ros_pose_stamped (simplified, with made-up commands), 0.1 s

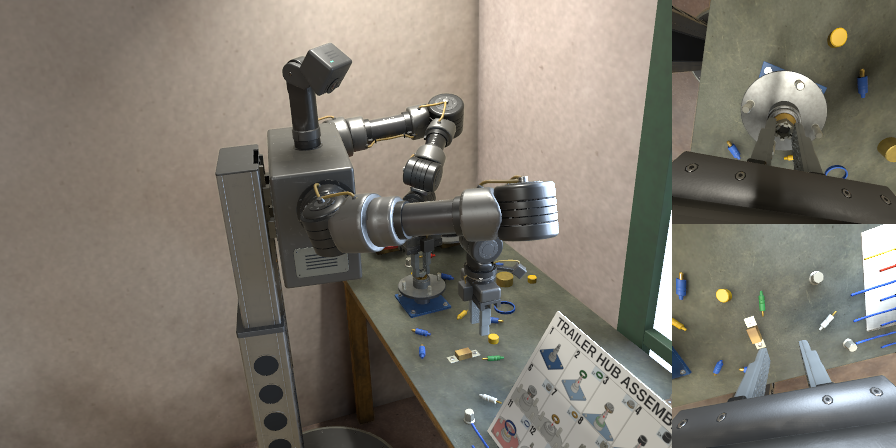R 381 -241 141, 0 0 -100, 10 -99 0, 39. L 326 90 104, 0 0 -100, 95 32 0, 21. Base. Camera -2 -1384 971, 6 90 -43, 99 -11 -9
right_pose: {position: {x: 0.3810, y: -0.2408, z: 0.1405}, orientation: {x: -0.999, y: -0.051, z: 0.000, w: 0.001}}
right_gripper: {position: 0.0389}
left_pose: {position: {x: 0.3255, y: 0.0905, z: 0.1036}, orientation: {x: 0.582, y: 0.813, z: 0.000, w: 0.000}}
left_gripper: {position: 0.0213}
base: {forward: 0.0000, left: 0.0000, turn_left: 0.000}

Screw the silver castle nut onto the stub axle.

right_pose: {position: {x: 0.3810, y: -0.2405, z: 0.1406}, orientation: {x: -0.999, y: -0.051, z: 0.000, w: 0.001}}
left_pose: {position: {x: 0.3249, y: 0.0910, z: 0.1025}, orientation: {x: 0.770, y: 0.638, z: 0.000, w: 0.000}}
left_gripper: {position: 0.0143}
base: {forward: 0.0001, left: 0.0000, turn_left: 0.000}
